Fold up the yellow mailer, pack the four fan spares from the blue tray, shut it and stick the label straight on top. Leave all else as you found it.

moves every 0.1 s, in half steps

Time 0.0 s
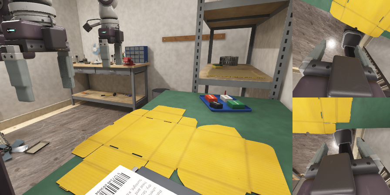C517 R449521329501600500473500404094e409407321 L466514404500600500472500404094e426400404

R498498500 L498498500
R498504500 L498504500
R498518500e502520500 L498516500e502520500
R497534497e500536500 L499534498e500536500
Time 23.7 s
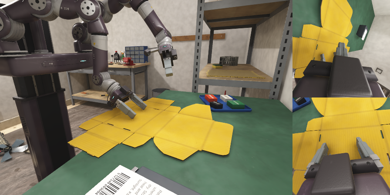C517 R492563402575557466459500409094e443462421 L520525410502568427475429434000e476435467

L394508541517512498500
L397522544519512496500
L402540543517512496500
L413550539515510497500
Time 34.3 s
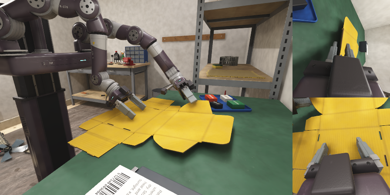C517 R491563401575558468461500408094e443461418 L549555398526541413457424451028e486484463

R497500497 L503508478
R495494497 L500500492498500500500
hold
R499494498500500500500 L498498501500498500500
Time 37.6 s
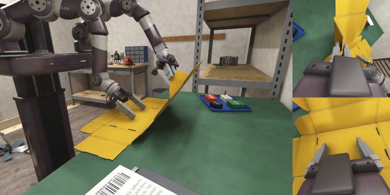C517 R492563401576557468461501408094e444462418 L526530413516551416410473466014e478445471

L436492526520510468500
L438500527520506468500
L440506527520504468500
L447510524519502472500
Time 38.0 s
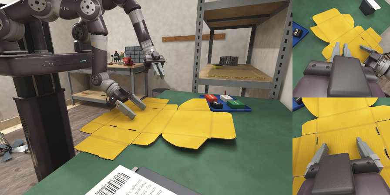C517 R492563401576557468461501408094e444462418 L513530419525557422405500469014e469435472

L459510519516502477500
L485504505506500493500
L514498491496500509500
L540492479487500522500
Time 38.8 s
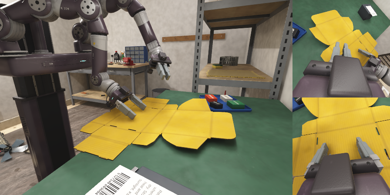C517 R492563401576557468461501408094e444462419 L521530415517554417407481468014e475441472

L558508471482490531500
L556514472482486531500
L554520474482482531500
L551528475483478529500
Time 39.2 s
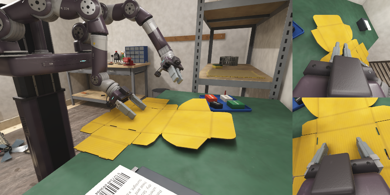C517 R492563401576557468461501408094e444462419 L534533409513547412418456464014e483454470

L545530484484478525506
L526512519488480518500
R492516498 L510494554493484513500
L509496556497482512500
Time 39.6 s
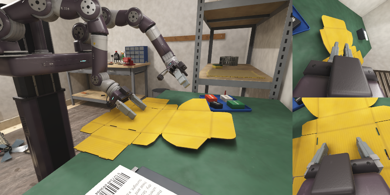C517 R492563401576557468461501408094e444462419 L540536412518541411431441459020e486460473

L518512537501480515493
L530532511506478518500
L541544493510476519487
L544550486512474519500
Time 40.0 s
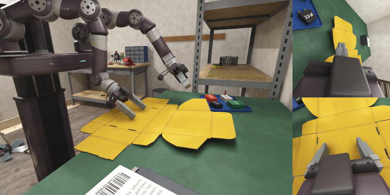C517 R492563401576557468461501408094e444462419 L546542417526547416446435447000e487463474

L542552485512472519500
L542550487510472519500
Re501508496 L540546489510474517500e508534475
L525528491508482510500
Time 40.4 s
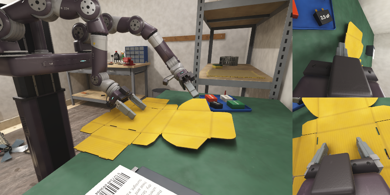C517 R492563401576557468461501408094e444462419 L555552414534557425467433434000e488471469

L509510496
hold
L499498498
hold
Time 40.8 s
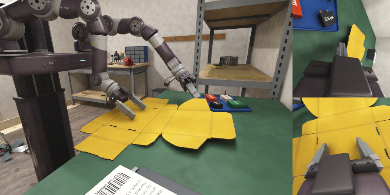C517 R492563401576557468461501408094e444462419 L557554414536559427470434432000e488472468

hold
L499500498
L499500498
L500500498
hold
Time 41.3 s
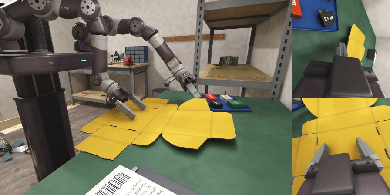C517 R492563401576557468461501408094e444462419 L557554414536559427470434431000e488472468

hold
hold
L495490485485502501532
L495480470470504503540
L496476466464506504540
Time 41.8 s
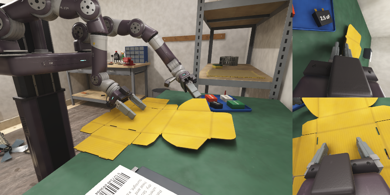C517 R492563401576557468461501408094e444462419 L556552411534551421470427439033e488475469

L496478464466508504540
L490490463474508504536
L487502458483508502500
L484514455492504500500
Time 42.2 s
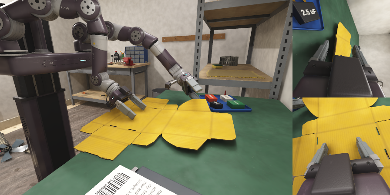C517 R492563401576557468461501408094e444462419 L555550404529537412469416455078e488485468

L482518453
L484514455
L486508462
L488502473498500500500
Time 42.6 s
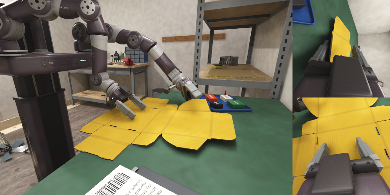C517 R492563401576557468461501408094e444462419 L552553394528535411469415457078e486489463

L492492484497502495500
L490478489496506489500
L487464493497510485500
L482456496498518481500
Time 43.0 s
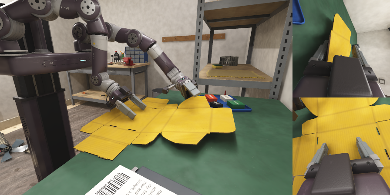C517 R492563401576557468461501408094e444462419 L550549392526532409462417460078e486486462

L478452497501524478500
L473454502505526479500
L470456503507528479500
L465460508509530480500
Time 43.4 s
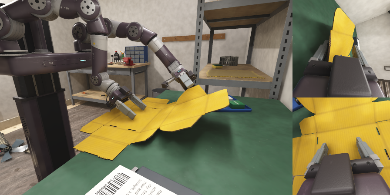C517 R492563401576557468461501408094e444462419 L545540392515531406443425466078e487478463

L458466511509530480500
L444478518509528480500
L437490522507526479500
L454498514505518487500
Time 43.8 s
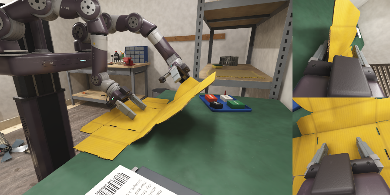C517 R492563401576557468461501408094e444462419 L535535396502536407426438475078e487467465

hold
hold
L497500497
L494498499500502500500
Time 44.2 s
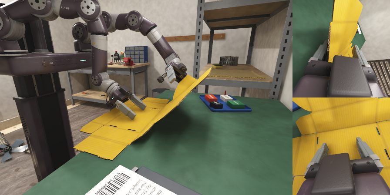C517 R492563401576557468461501408094e444462419 L532535397499537407423440477078e486466465

R493518496 L478488507502510490500
L461480516507520481500
L454474522508524475500
L453476524504526472500
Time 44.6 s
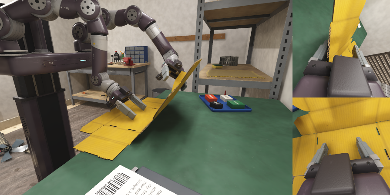C517 R492563401576557468461501408094e444462419 L526532400493541409414451484078e485459466

L455478524503526472500
L455482524501524471500
L455486526501524471500
L455490526501522471500
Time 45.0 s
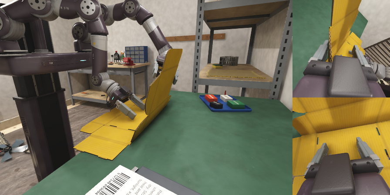C517 R492563401576557468461501408094e444462419 L516528406487544411404471500078e483450469

L457494527501520469500
L457498525503520468500
L457502525503520468500
L459504525503520470500
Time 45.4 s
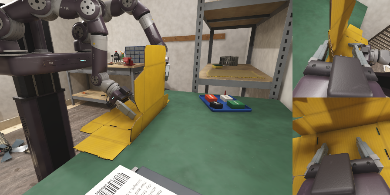C517 R492563401576557468461501408094e444462419 L509528411485548413401491512078e480444471

L461506526501520469500
L462510524501520469500
L464512522501520469500
L466516523502520467500
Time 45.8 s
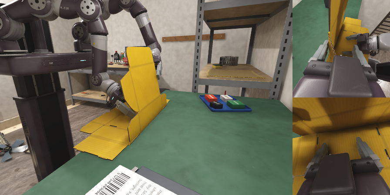C517 R492563401576557468461501408094e444462419 L500530417485552416405517528078e477440473

L466518523502520467500
L469520519502518467500
L471522520502516466500
L471524520502514466500
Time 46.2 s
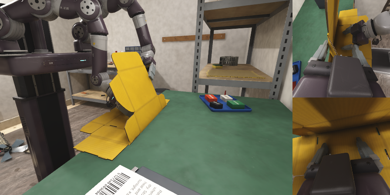C517 R492563401576557468461501408094e444462419 L493535422487556418417539540078e475439475

L473526518500512465500
L473528518498512465500
L475532517498510465500
L478532515498508465500
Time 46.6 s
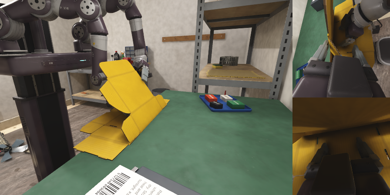C517 R492563401576557468461501408094e444462419 L488541426495557418434559545078e474441477

L478534515500508463500
L480532514500506465500
L488520507501504478500
L496506501
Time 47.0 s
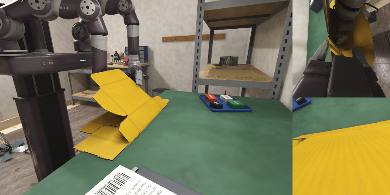C517 R492563401576557468461501408094e444462419 L484547429505557418450573547078e473446478

L506488493501498513500
L511474486501496529500
L519468482502494535500
L521466480502492535500
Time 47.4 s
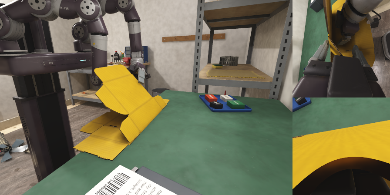C517 R492563401576557468461501408094e444462419 L486543427499558418439564546078e473443477

L523468481502492535500
L523470479500490537500
L523472479500488537500
L526472477500488535500
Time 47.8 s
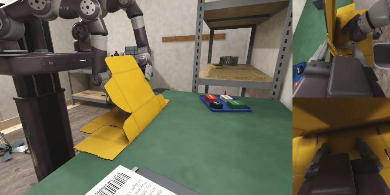C517 R492563401576557468461501408094e444462419 L491537424490557418423547542078e475439475

L528474476500486535500
L528478476500484535500
L530480476500484533500
L531482474498482533500
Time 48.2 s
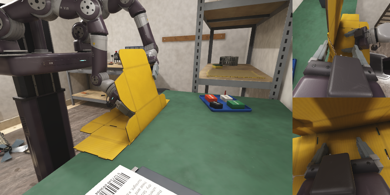C517 R492563401576557468461501408094e444462419 L498531418484553417408522532078e477440473

L533484475498482533500
L535486473498482533500
L537490472498480533500
L537492472498480533500
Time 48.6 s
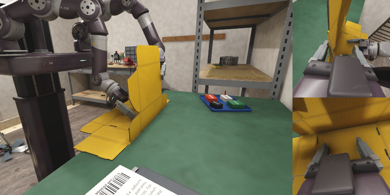C517 R492563401576557468461501408094e444462419 L505528413483549414402499519078e479443471

L537496472499480531500
L539498472499480531500
L539500472499480531500
L541504473499478531500
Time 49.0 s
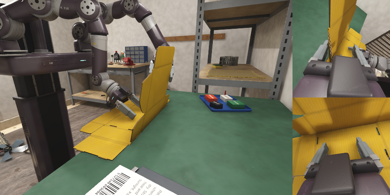C517 R492563401576557468461501408094e444462419 L514528407485545412403476505078e482449469

L544504480499476531500
L545504490499476531500
L544502504499478529500
L544498523497478528500
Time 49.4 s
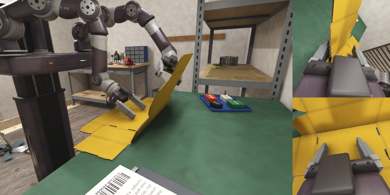C517 R492563401576557468461501408094e444462419 L523529405489541410412454490078e485455469

L537488552495480521500
L527482570496484516500
L515484551498492508500
L504494517499498504500
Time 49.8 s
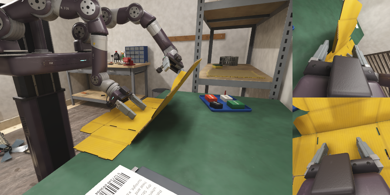C517 R492563401576557468461501408094e444462419 L530526417495538408420443481078e486455477

hold
hold
R488490499 L476518515511500488481
R480464497502498509472 L451536532522500478464
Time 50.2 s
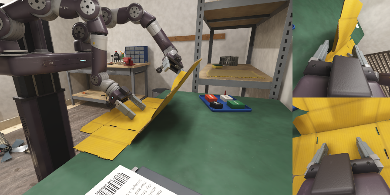C517 R491563401575558468461500408094e444461419 L528528418496540409418446480067e486453477

R481452467505490514500 L440538535526502477500
R471462433511482521460 L439538531526506477495
R467472412517480525471 L451536509525512479500
R468474408519478525462 L462534489525516481500
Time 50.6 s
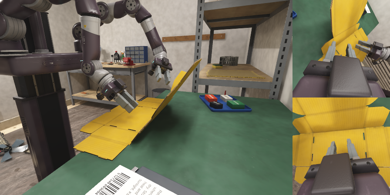C517 R486555390570569480471502404037e441446401 L517536423500556417410464475036e482446477

R470474411520478521500 L469530474522518485500
R471476415523480518500 L472530469520520486500
R482484430520486513500 L473526465518520486500
R492492445515490508500 L473526465518522486500
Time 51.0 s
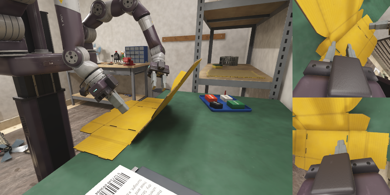C517 R481550372561579501484513402000e433437376 L512543417496568427404478484036e480445469

R498496454513490505500 L475526465520522486500
R500498457513490505500 L477526466520524486500
R504500456514490503500 L475528465519524488500
R506502456514490501500 L475528465517526488500
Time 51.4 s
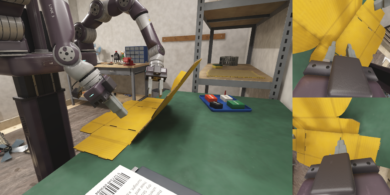C517 R481550363558581511489521403000e429438365 L508548410492577436401488497036e478446460

R506504456516490502500 L475526465517526488500
R509502453516490500500 L475526467519526488500
R515502438523488497500 L477524468517528488500
R517504420530486497500 L477526468517530488500
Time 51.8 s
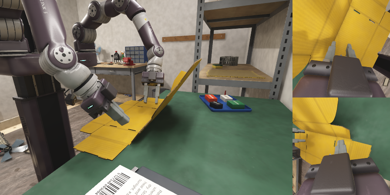C517 R485551351557577528498536407000e426445354 L502555402488586451402496518036e475449451

R517506411532484495500 L477526466517530488500
R513506417530486493500 L477526468517528490500
R506502450520492494500 L481524477514524493500
R500498484 L485526484509518496500
